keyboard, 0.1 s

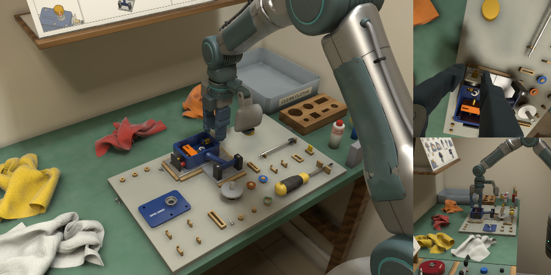R 38 624 834, 0 100 0, 57 0 -82, 35. Base. Camera 695, 0 60 80, 100 0 0

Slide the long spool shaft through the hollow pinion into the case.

> r6 s1
